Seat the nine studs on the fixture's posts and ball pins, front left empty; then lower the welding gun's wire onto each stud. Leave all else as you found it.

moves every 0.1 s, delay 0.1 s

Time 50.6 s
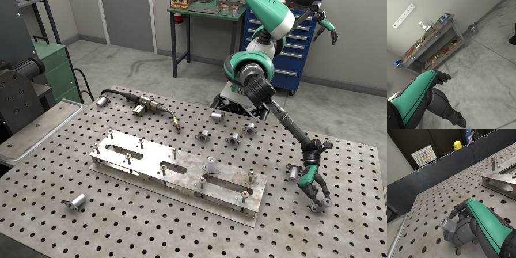C540 R623717402543551426414500450020t516522624i518570625m506545563r490542556l478541551e565640472 L710672671501600500408501539096t515512623i521394624m504394625r487393622l472396602e643690705

Rt500495500i498505500m500500506l501499506
Rm500499506r500500503
R500499499502500501500m500499505r500500502l501499504
R500498499505500504500i499500500m500499505r500500502
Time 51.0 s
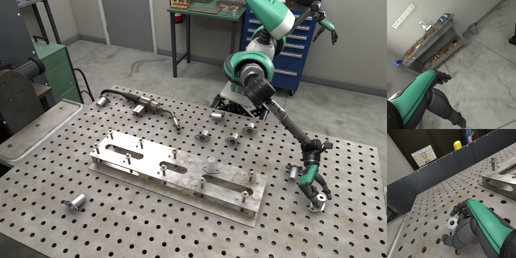C540 R623717402543551426414500450033t515514624i516579626m506544570r490540562l479539557e565640472 L710672671501600500408501539096t515512623i521394624m504394625r487393622l472396602e643690705

R500496500509499506500m500500504r500500502
R500494500513498508500m500501503r500500502
R500493499515498509500t500501500m500501502r500500502
R500494499515498510500m500500499
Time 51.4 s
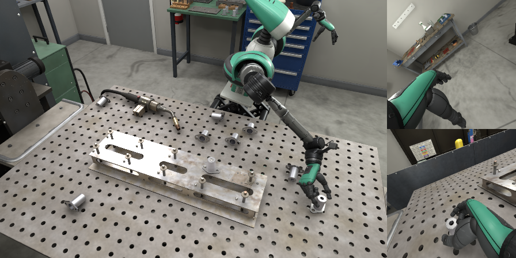C540 R623716403540562433414500449033t515514624i515579626m506543576r490540564l479539559e564637473 L710672671501600500408501539096t515512623i521394624m504394625r487393622l472396602e643690705

R501495499514498510500
R500494499515498510500m500500498
R500494499515498510500
R501494499515498510500
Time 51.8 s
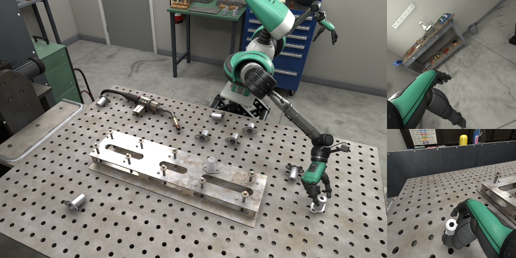C540 R623714403531582451416499446032t515514624i515579626m506544575r490540566l479539559e566633475 L711672671501600500408501539096t515512623i521394624m504394625r487393622l472396602e643690705

R500496499514498509500
R500496499512499508500
R500497499508499505500
hold
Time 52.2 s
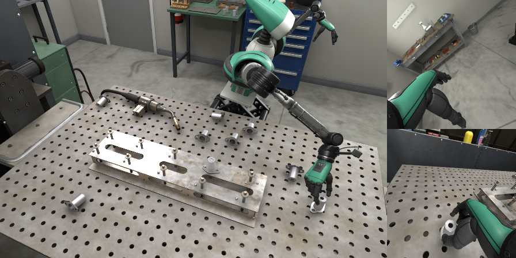C540 R623713403522592467417500444032t515514624i515579626m506544574r490540566l479539559e569633475 L710672671501600500408501539096t515512623i521394624m504394625r487393622l472396602e643690705

R499499500501500501500
R500499500
R500499500500500500500
R500500500
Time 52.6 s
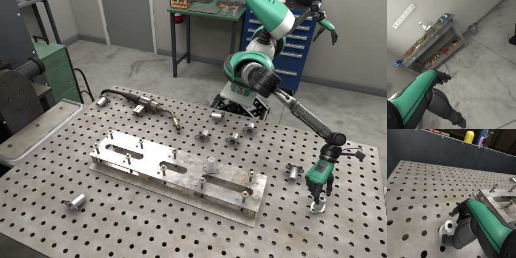C540 R623712403520593470417500444032t515514624i515579626m506544574r490540566l479539559e570633475 L710672671501600500408501539096t515512623i521394624m504394625r487393622l472396602e643690705

R500501501
R500504503
R500506503t500505500i500495500
R500507503499500499500
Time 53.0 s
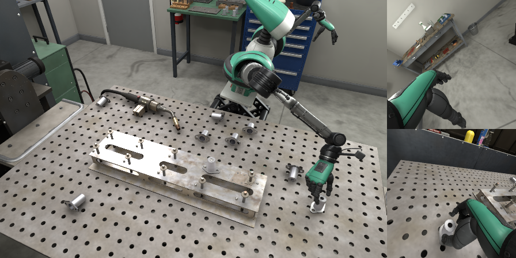C540 R623713404520593470417500444032t515514624i515579626m506544574r490540566l479539559e569633475 L710672671501600500408501539096t515512623i521394624m504394625r487393622l472396602e643690705

R500505501i500495500
R500504500t500504500i500494500
Ri500494500
R500501500t500503500i500494500
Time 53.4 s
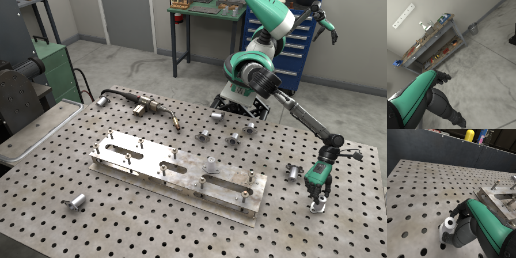C540 R623716404521593469417500444024t515519624i515573626m506544574r490540566l479539559e570633474 L710672671501600500408501539096t515512623i521394624m504394625r487393622l472396602e643690705

Rt500504500i500499500
hold
Rt500504500
Rt499500500i500497499
R500499501501501500500t500506499i501491498m500500499r500500499l500500499
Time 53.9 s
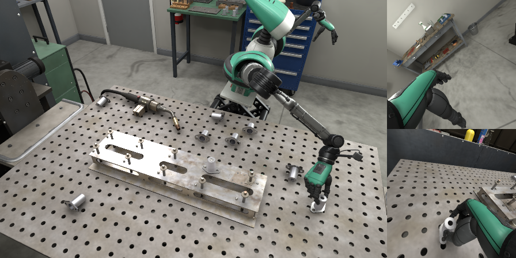C540 R623716404521593469417500443018t516524624i515571626m506544574r490540566l479539559e570634474 L710672671501600500408501539096t515512623i521394624m504394625r487393622l472396602e643690705

Rt501512497i502485496m500500497r500500497l500500497
R500498500i501488497l501500497
R500494500t501512497m500500497r500500497
R500487500t501512497i501488497m500500497r500500497l501501498
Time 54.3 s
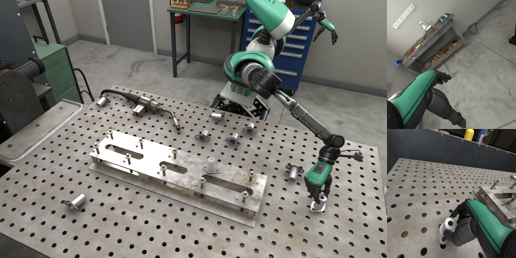C540 R623716404521593470417501444016t516525624i515568625m506544572r490540563l479539557e570634474 L711672671501600500408501539096t515512623i521394624m504394625r487393622l472396602e643690705

R499479502m500500497l500500498
R498471505t501513497m500500497r500500497l500500498
R497468509t501514497i502486497m500500497r500500497l500500498
R496470511t501516496i502484496m500500497l500501498
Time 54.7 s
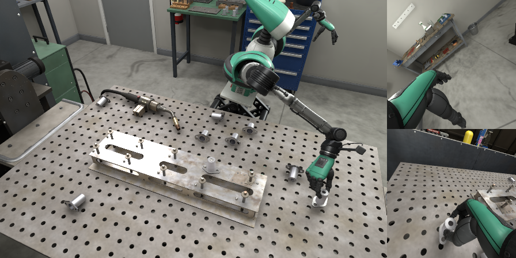C540 R622707406521593470417501444016t515525624i515568625m506544568r491540560l479539554e567631476 L711672671501600500408501539096t515512623i521394624m504394625r487393622l472396602e643690705

R496478510m500500497r499501498l500501498
R498489505t501517495i502483495m500500497
Ri503483495m500501498r500501499l500501499
hold
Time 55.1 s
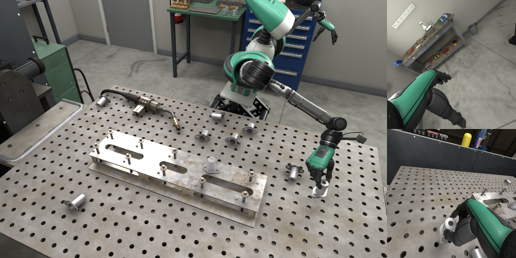C540 R621699409521593470417501444015t515525624i515567625m506544564r490541558l479540552e563627478 L710672671501600500408501539096t515512623i521394624m504394625r487393622l472396602e643690705

Rm500501499r500501499l500501499
R493495499500503500500
R481489498500507501500
R469482496500512501500r500501499
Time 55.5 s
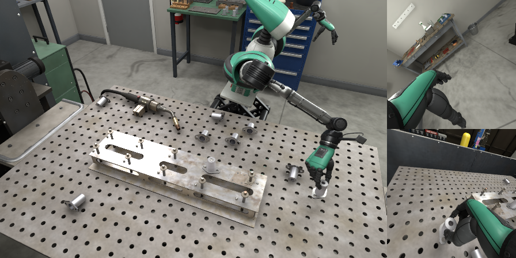C540 R620699408520593469416501446016t515526624i515568625m506545563r490542557l478541551e563627478 L711672671501600500408501539096t515512623i521394624m504394625r487393622l472396602e643690705

R460478494500516500500
R454474493500519500500
R451473493500520501500
R450473492501520501500
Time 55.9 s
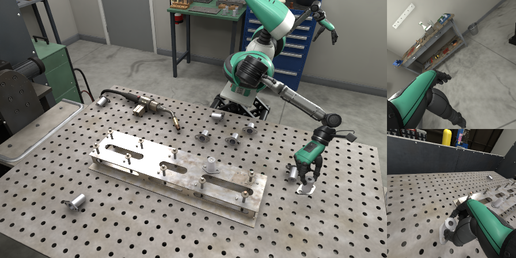C540 R603689406512593466406500467016t515526624i516568625m506545563r490542556l478542551e557624481 L710672671501600500408501539096t515512623i521394624m504394625r487393622l472396602e643690705

R450474492501521501500
R450479493500521501500
R450485494500520501500
R450492495500519501500t503516496r499501500
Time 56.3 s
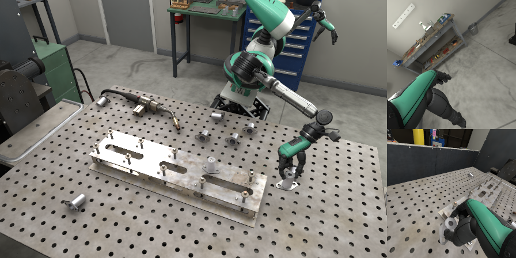C540 R582680403502593464400500495016t515526624i516568625m506545563r490542556l478542551e552621484 L710672671501600500408501539096t515512623i521394624m504394625r487393622l472396602e643690705

R449496495499520502500
R448499495499520502500
R449500496499520501500
R457504497500517501500
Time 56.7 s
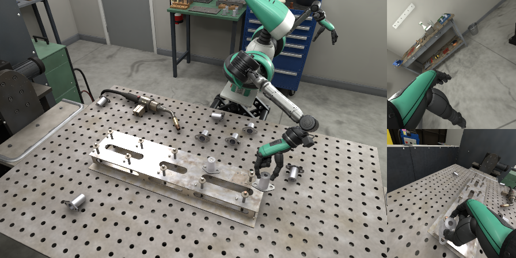C540 R560679401491593464403499523016t516526624i516567625m506545563r490543556l478542551e549622485 L710672671501600500408501539096t515512623i521394624m504394625r487393622l472396602e643690705

R468510498500512501500
R482515499500507501500
R493517499
R499513500
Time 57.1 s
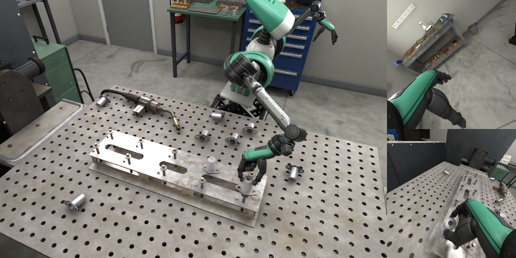C540 R549684400485593466407499538016t516526624i516567625m506545563r490543556l478541551e547625483 L710672671501600500408501539096t515512623i521394624m504394625r487393622l472396602e643690705

hold
R500500501
hold
hold
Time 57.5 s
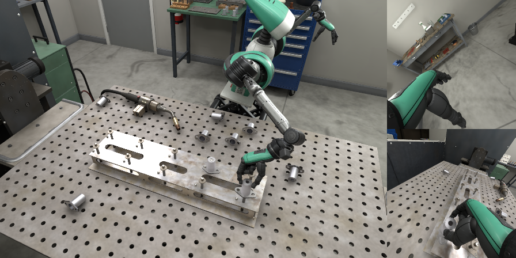C540 R548686400485593466407498538016t516525624i516567625m506545563r490543556l478541551e548626483 L710672671501600500408501539096t515512623i521394624m504394625r487393622l472396602e643690705

R500500500
R500502501
R500506501501500499500
R500510501
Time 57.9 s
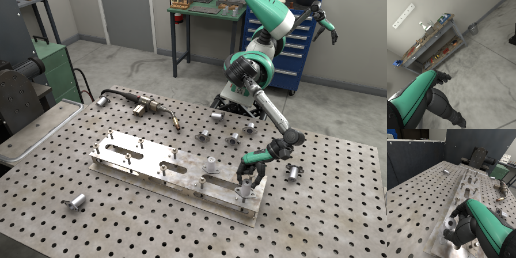C540 R548687400485593466407498538016t516526624i516567625m506545563r490543556l478541551e547626483 L710672671501600500408501539096t515512623i521394624m504394625r487393622l472396602e643690705

R500514501
R500516501
R501517500
R501515500
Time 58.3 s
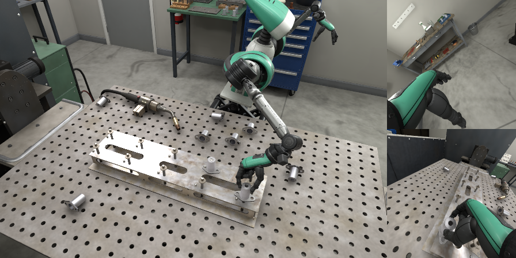C540 R548693400485593467407499538016t516525624i516567625m506545563r490543556l478541551e547628482 L710672671501600500408501539096t515512623i521394624m504394625r487393622l472396602e643690705

R500509500
hold
hold
hold
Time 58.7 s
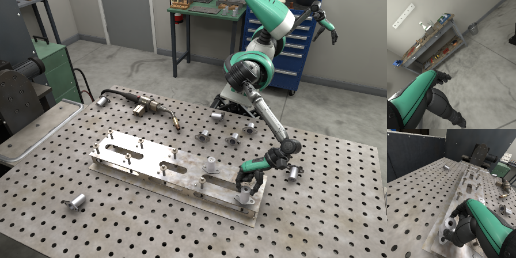C540 R549697400485593467407499538016t516525624i516567625m506545563r490543556l478541551e547630481 L710672671501600500408501539096t515512623i521394624m504394625r487393622l472396602e643690705

hold
R500500500
R499502500501499500500
R499504501
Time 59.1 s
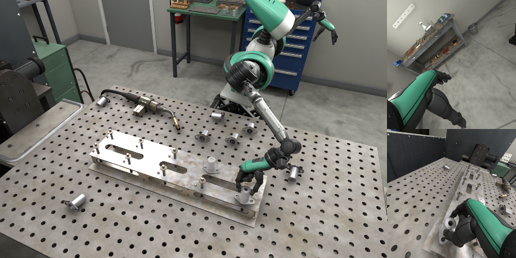C540 R549697400485593467407499537016t516525624i516567625m506545563r490543556l478541551e547630481 L710672671501600500408501539096t515512623i521394624m504394625r487393622l472396602e643690705

R500505501
R500507501
R500507500
R500505500
